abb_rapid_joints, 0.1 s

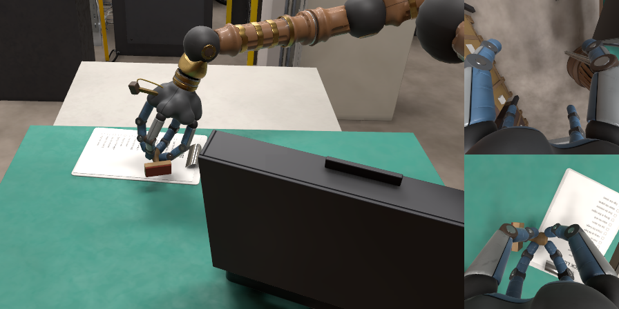R joints 17 64 -65 47 52 -65 140, 987 -157 85, 38 13 -92, -38 -88 -28, 25, tips 0 -22 178, 22 0 178, 1 22 178, -23 0 178. L joints -7 92 90 123 -87 -93 2, 419 612 279, 10 -3 -99, 47 -88 7, 195, tips 0 110 179, 110 0 179, 0 -110 179, -110 0 179. Torso joints 403. Camera 885 917 814, -6 -82 -56, -100 4 5
T_ROB_R: MoveAbsJ [17.5,64.3,-64.5,46.9,52.2,-65.4,140.3], vmax, fine, tool0;
T_ROB_R: g_MoveTo 25.2;
T_ROB_R: Set_thumb [0.0,-22.4,178.2];
T_ROB_R: Set_index [22.5,-0.5,178.2];
T_ROB_R: Set_middle [0.5,22.4,177.8];
T_ROB_R: Set_ring [-22.7,-0.1,178.5];
T_ROB_L: MoveAbsJ [-6.5,92.0,90.4,122.7,-86.8,-92.7,2.4], vmax, fine, tool0;
T_ROB_L: g_MoveTo 195.4;
T_ROB_L: Set_thumb [0.0,109.8,178.8];
T_ROB_L: Set_index [109.9,0.0,178.8];
T_ROB_L: Set_middle [0.0,-109.9,178.8];
T_ROB_L: Set_ring [-109.9,0.0,178.8];
Set_torso [403.3];

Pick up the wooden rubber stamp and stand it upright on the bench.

T_ROB_R: MoveAbsJ [17.6,64.4,-64.3,47.0,52.4,-65.9,140.2], vmax, fine, tool0;
T_ROB_R: g_MoveTo 9.9;
T_ROB_R: Set_thumb [0.0,-13.4,174.2];
T_ROB_R: Set_index [8.5,0.5,171.2];
T_ROB_R: Set_middle [-0.4,9.5,171.9];
T_ROB_R: Set_ring [-7.7,-0.1,170.5];
T_ROB_L: MoveAbsJ [-6.6,92.0,90.4,122.6,-86.8,-92.7,2.5], vmax, fine, tool0;
